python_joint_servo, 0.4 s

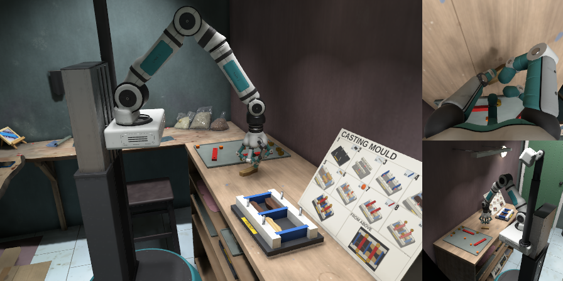R joints 5 36 112 1 32 -136, 548 -40 51, 1 1 -100, -64 77 0, 20, tips 0 0 147, 26 -8 108, 16 22 108, -16 22 109, -25 -8 108. Torso joints 713. Base. Camera 295 -1234 584, 6 94 -33, 100 -7 -3
arm.servo_j([0.087, 0.623, 1.955, 0.016, 0.557, -2.365])
arm.gripper.move(0.020)
arm.move_thumb(0.000, 0.000, 0.147)
arm.move_index(0.026, -0.008, 0.108)
arm.move_middle(0.016, 0.022, 0.108)
arm.move_ring(-0.016, 0.022, 0.109)
arm.move_little(-0.025, -0.008, 0.108)
torso.move(0.713)
base.move(0.000, 0.000, 0.000)

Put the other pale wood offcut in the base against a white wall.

arm.servo_j([0.059, 0.551, 2.005, 0.014, 0.580, -2.336])
arm.move_index(0.026, -0.008, 0.109)
arm.move_middle(0.016, 0.022, 0.109)
arm.move_ring(-0.015, 0.022, 0.109)
arm.move_little(-0.025, -0.009, 0.109)
